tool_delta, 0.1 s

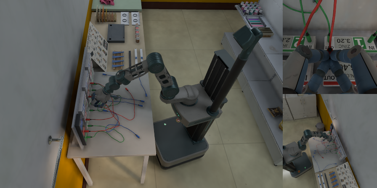R -274 1229 852, -57 82 -5, -52 -41 -75, 4, tips 0 -14 156, 14 0 156, 0 9 154, -10 0 154. Base. Camera 2189, 3 79 61, 100 -4 0

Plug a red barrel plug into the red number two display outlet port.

R485516496502502500496t500511494i482500490m500487492r514500492 B500500500
